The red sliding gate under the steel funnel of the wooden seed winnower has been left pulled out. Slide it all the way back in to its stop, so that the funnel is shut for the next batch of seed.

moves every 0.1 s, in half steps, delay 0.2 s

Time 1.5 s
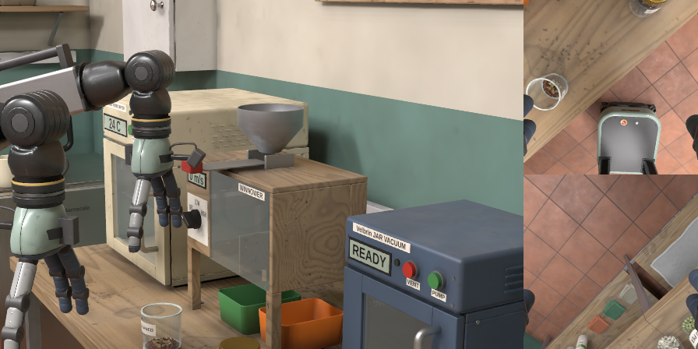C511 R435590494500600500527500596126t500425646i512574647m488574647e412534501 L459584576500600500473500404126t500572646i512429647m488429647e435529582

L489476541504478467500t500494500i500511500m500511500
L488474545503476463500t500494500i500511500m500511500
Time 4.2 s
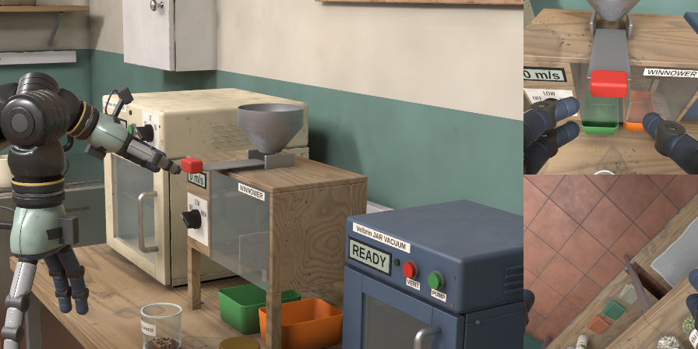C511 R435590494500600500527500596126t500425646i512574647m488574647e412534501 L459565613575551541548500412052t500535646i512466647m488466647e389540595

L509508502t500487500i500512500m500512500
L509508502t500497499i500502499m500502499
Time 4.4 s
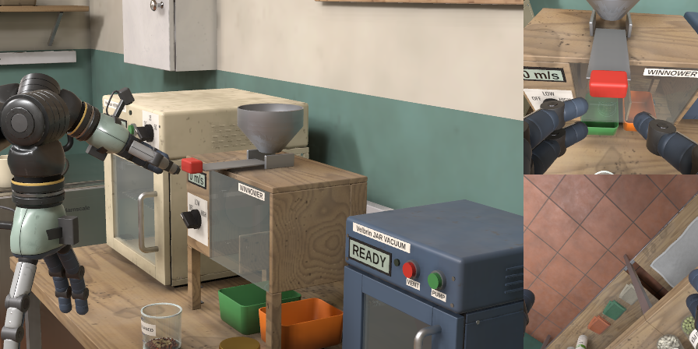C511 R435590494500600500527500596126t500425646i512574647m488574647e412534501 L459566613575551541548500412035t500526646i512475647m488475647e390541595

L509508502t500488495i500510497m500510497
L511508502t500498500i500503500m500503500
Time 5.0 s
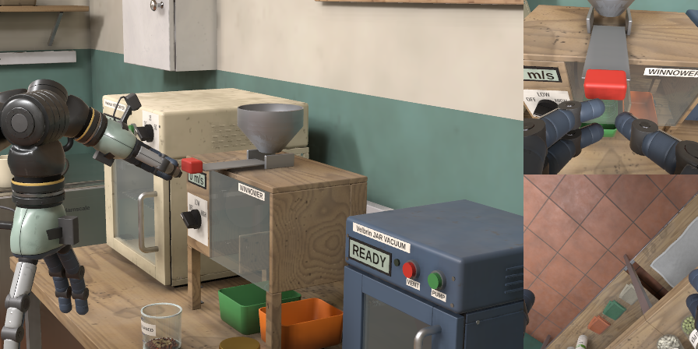C511 R435590494500600500527500596126t500425646i512574647m488574647e412534501 L462568614575551541548500412007t500512644i512488646m488488646e392543595

L512500508t500510505i500494503m500494503
L512500508
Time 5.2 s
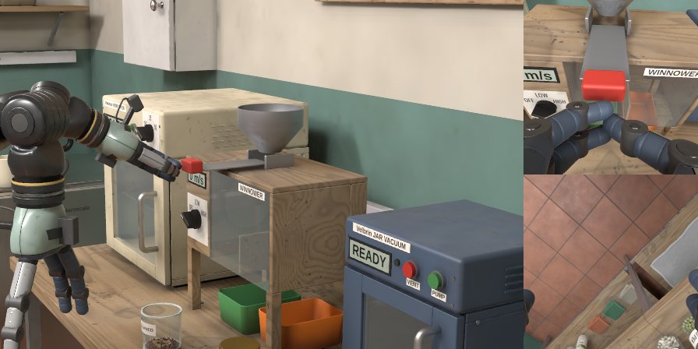C511 R435590494500600500527500596126t500425646i512574647m488574647e412534501 L463569614575551541548500412000t500503641i512494644m488494644e393543595

L512498508
L516498509
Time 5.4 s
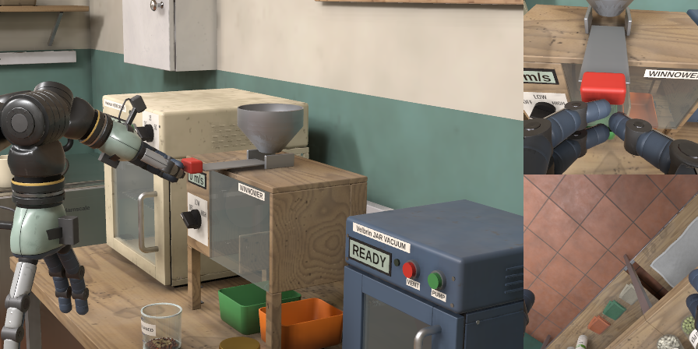C511 R435590494500600500527500596126t500425646i512574647m488574647e412534501 L464569615575551541548500412000t500508643i512492645m488492645e394543596

L518498511i500495503
L518498511i500494503
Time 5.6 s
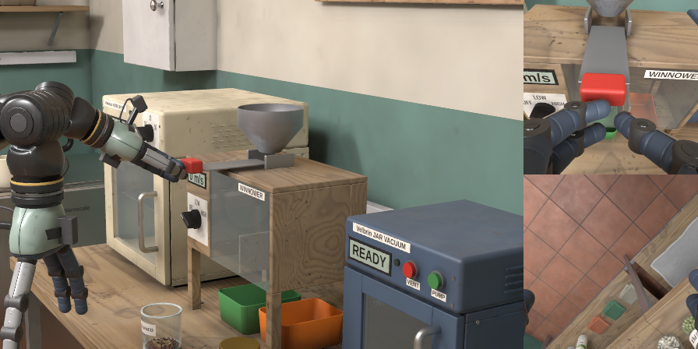C511 R435590494500600500527500596126t500425646i512574647m488574647e412534501 L464569615575551541548500412005t500512645i512492645m488488646e395543596

L518498511
L518498511i500493503
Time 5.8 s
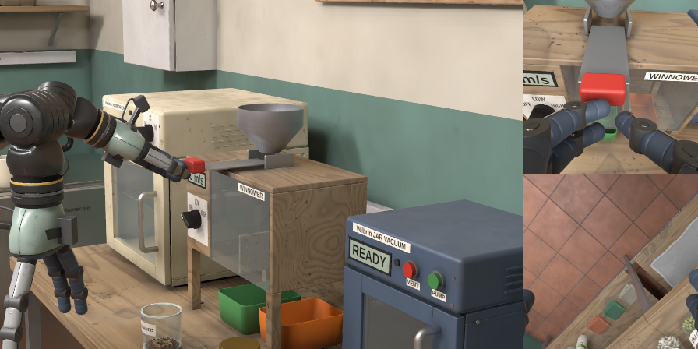C511 R435590494500600500527500596126t500425646i512574647m488574647e412534501 L465569615575551541548500412006t500513645i512491645m488488646e396543596

L519498513i500492504
L519498513
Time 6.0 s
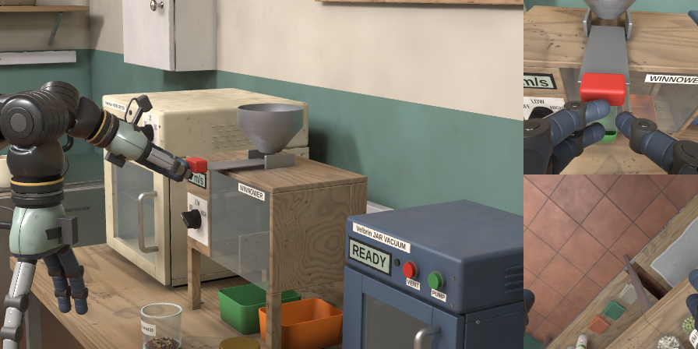C511 R435590494500600500527500596126t500425646i512574647m488574647e412534501 L466569616575551541548500412006t500513645i512491645m488488646e397543597

L519498513i500491504
L519498513i500491504
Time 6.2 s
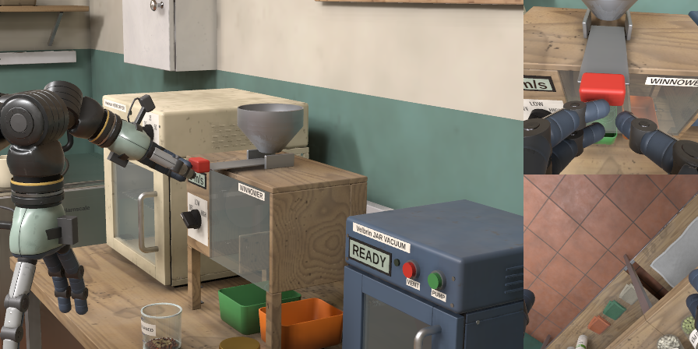C511 R435590494500600500527500596126t500425646i512574647m488574647e412534501 L467569617575551541548500412006t500513645i512491645m488488646e398543597

L519500513i500490504
L517500513
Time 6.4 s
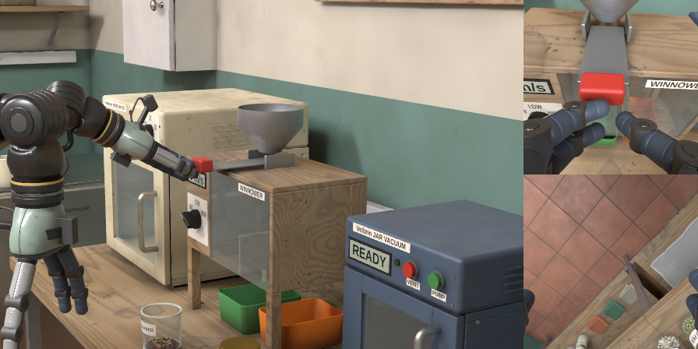C511 R435590494500600500527500596126t500425646i512574647m488574647e412534501 L469569617575551541548500412007t500513645i512491645m488488646e399543597

L517500513i500490504
L517498513i500489504
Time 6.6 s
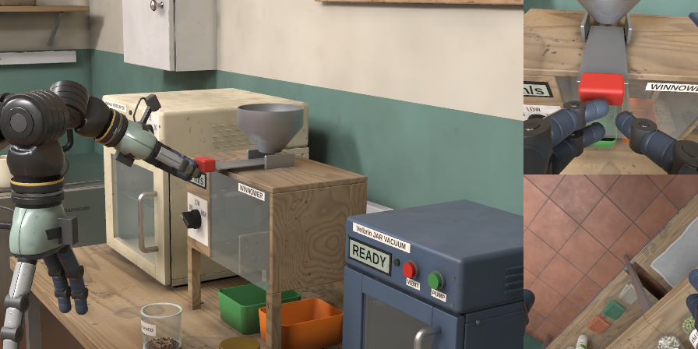C511 R435590494500600500527500596126t500425646i512574647m488574647e412534501 L470569618575551541548500412007t500513645i512490646m488488646e400543598

L519498515
L519498515i500488504
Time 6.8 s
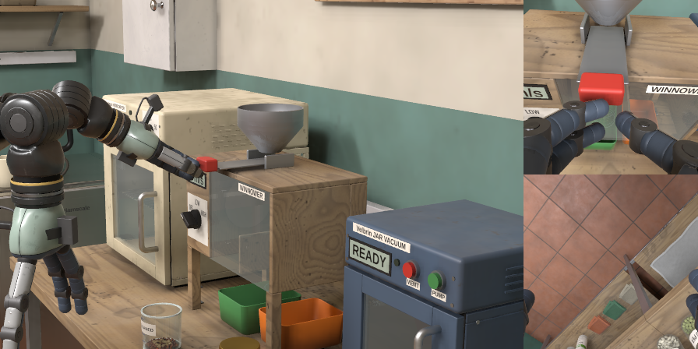C511 R435590494500600500527500596126t500425646i512574647m488574647e412534501 L471569618575551541548500412007t500513645i512490646m488488646e401543598

L519500513i500488505
L517498513i500487505
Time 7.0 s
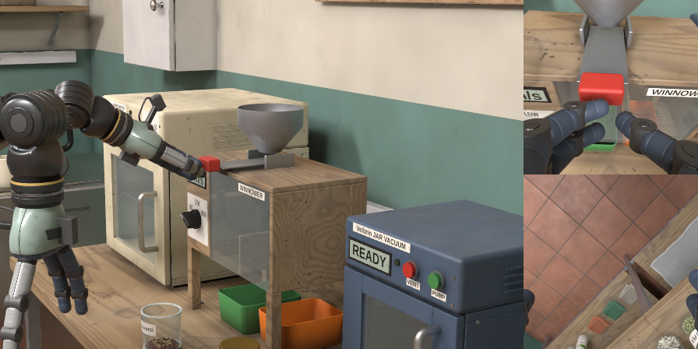C511 R435590494500600500527500596126t500425646i512574647m488574647e412534501 L472569619575551541548500412007t500513645i512490646m488488646e402543599

L515498514
L515500514i500487504
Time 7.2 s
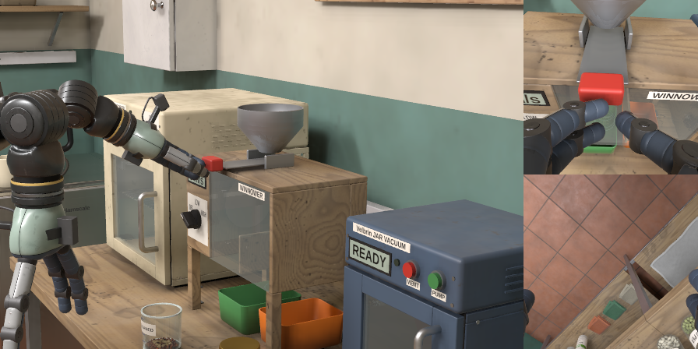C511 R435590494500600500527500596126t500425646i512574647m488574647e412534501 L473569619575551541548500412007t500513645i512490646m488488646e403543599

L515500514
L519500515
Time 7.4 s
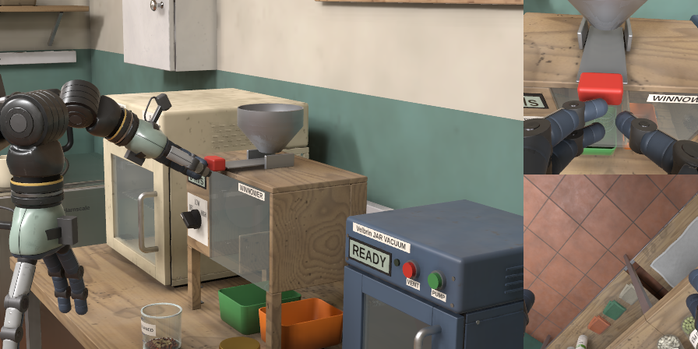C511 R435590494500600500527500596126t500425646i512574647m488574647e412534501 L474569620575551541548500412007t500513645i512489646m488488646e404543599

L521498516i500486505
L524498518
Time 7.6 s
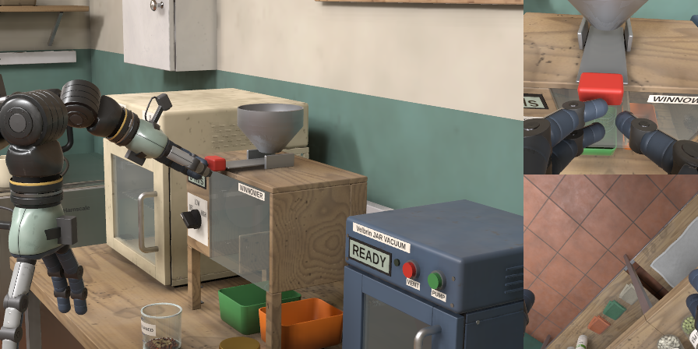C511 R435590494500600500527500596126t500425646i512574647m488574647e412534501 L474569620575551541548500412007t500513646i512489646m488488646e404543600

L505502503500500500500
L503500504i500485506
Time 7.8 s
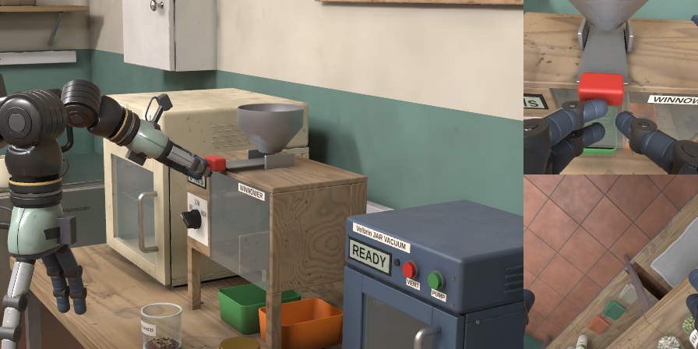C511 R435590494500600500527500596126t500425646i512574647m488574647e412534501 L474569620575551541548500412007t500513646i512489645m488488646e405543600

hold
hold
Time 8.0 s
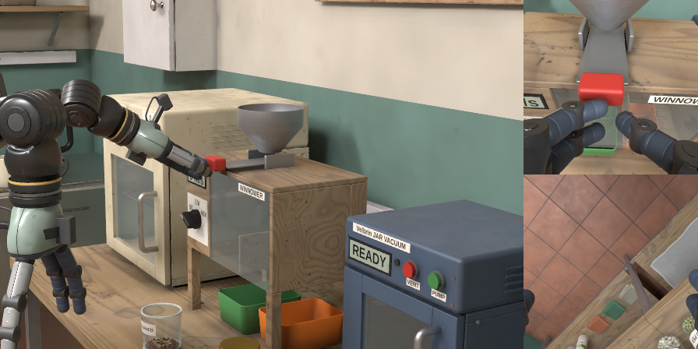C511 R435590494500600500527500596126t500425646i512574647m488574647e412534501 L474569620575551542548500413007t500513646i512489646m488488646e405543600

hold
L506500509
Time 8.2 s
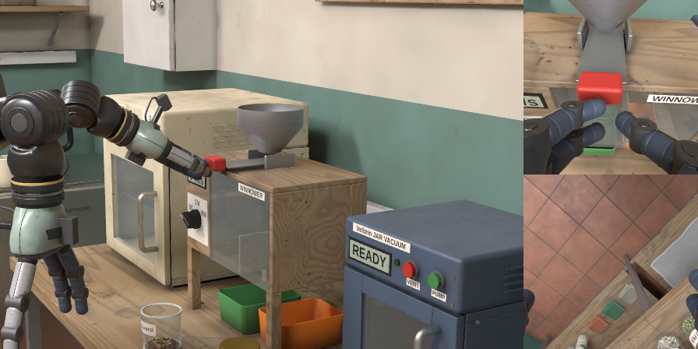C511 R435590494500600500527500596126t500425646i512574647m488574647e412534501 L474569619575551542548500412008t500513646i512488647m488488646e404543599

Lt500502500i500485504m500498500
L494498503t500514500i500472502m500486500
L477498494t500526500i500457499m500474500
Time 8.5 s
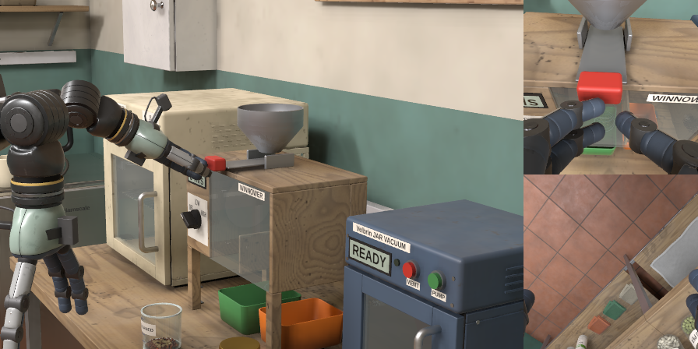C511 R435590494500600500527500596126t500425646i512574647m488574647e412534501 L474569619575551541548500412008t500513646i512487647m488488646e404543599

L451498479t500535500i500446493m500465500
L426498461t500538500i500458492m500462500
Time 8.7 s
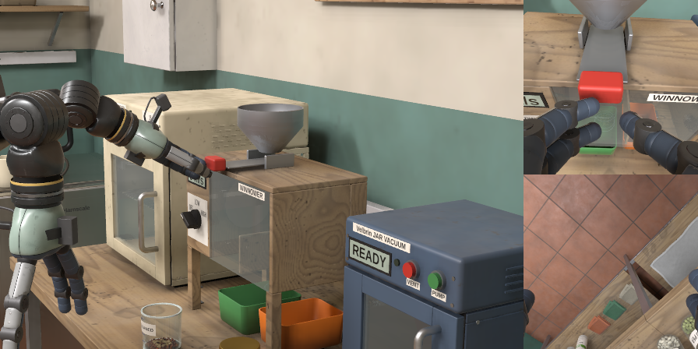C511 R435590494500600500527500596126t500425646i512574647m488574647e412534501 L473569620575551542548500412025t500520646i512475649m488481647e404543599

L407498450t500539499i500473497m500461499
L403498447t500524500i500490502m500473499
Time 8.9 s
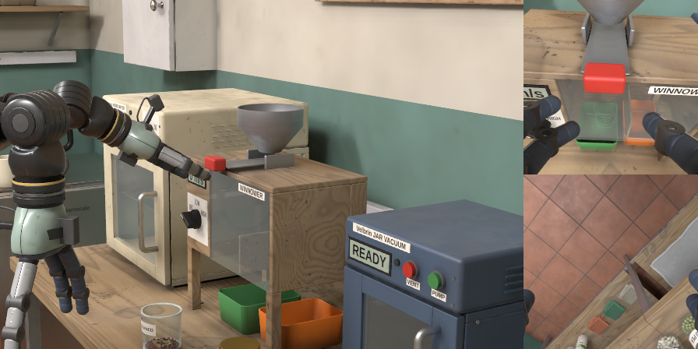C511 R435590494500600500527500596126t500425646i512574647m488574647e412534501 L469569618575551541548500412074t500542646i512442646m488460647e401543598

L416500455t500512499m500485499
L437498467t500506499
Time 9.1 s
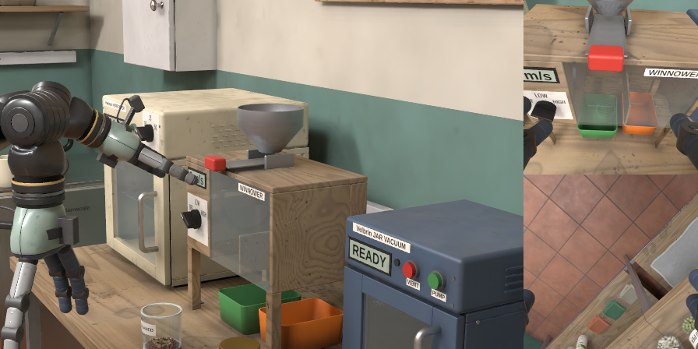C511 R435590494500600500527500596126t500425646i512574647m488574647e412534501 L461569613575551541548500412120t500567647i512424644m488435648e393543595

L464498480t500503499
L482498489
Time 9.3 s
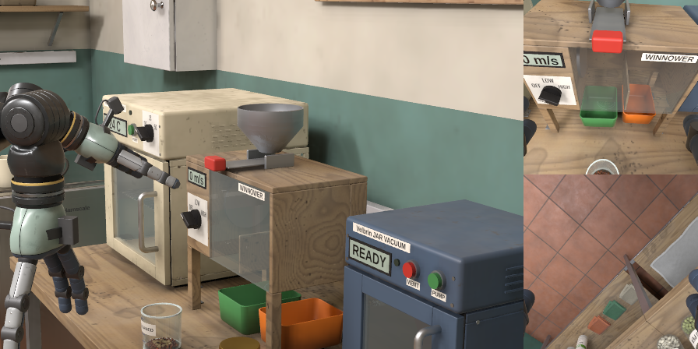C511 R435590494500600500527500596126t500425646i512574647m488574647e412534501 L454569609575551541548500412126t500572646i512425646m488427647e386543592

hold
hold
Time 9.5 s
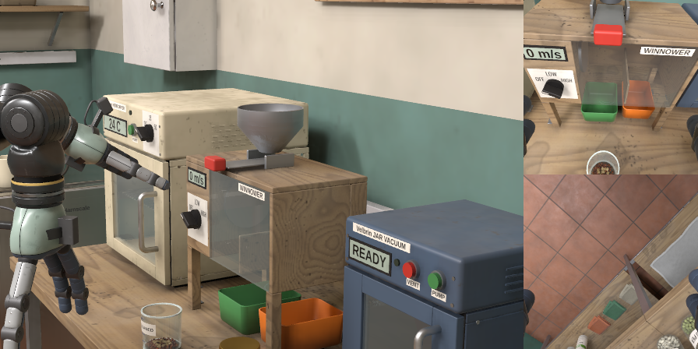C511 R435590494500600500527500596126t500425646i512574647m488574647e412534501 L451569608575551541548500412126t500575645i512425646m488426647e382544591

hold
hold
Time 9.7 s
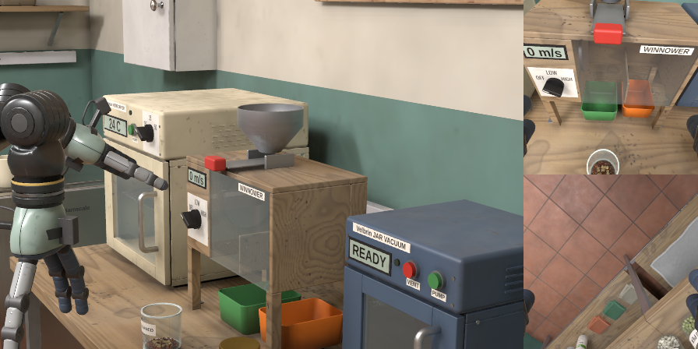C511 R435590494500600500527500596126t500425646i512574647m488574647e412534501 L450569607575551541548500412126t500575645i512426646m488426647e382543591

hold
hold
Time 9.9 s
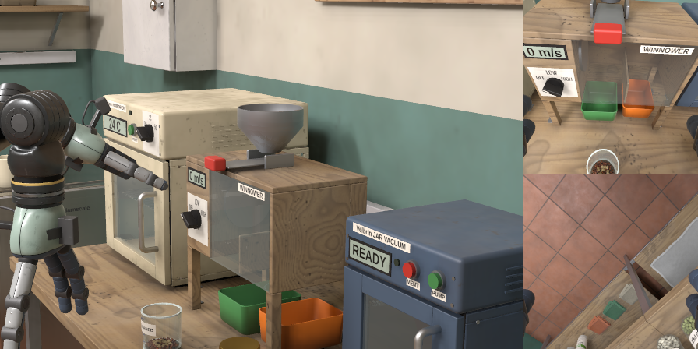C511 R435590494500600500527500596126t500425646i512574647m488574647e412534501 L450569607575551541548500412126t500575645i512426646m488426647e382543590

hold
hold
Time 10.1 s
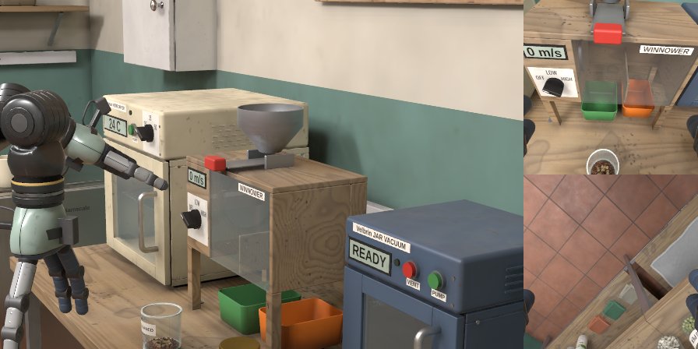C511 R435590494500600500527500596126t500425646i512574647m488574647e412534501 L450569607575551541548500412126t500575645i512426646m488426647e382543590

hold
hold
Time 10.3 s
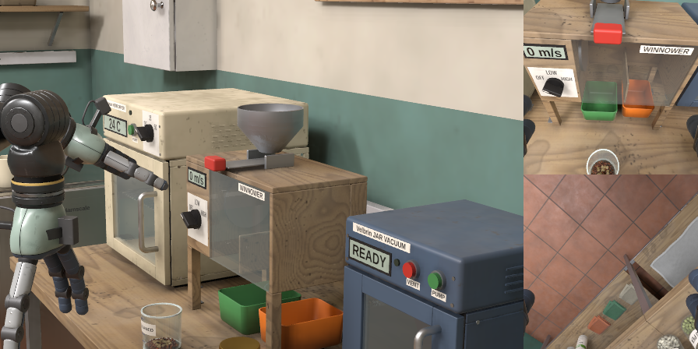C511 R435590494500600500527500596126t500425646i512574647m488574647e412534501 L450569607575551541548500412126t500575645i512426646m488426647e382543590

done
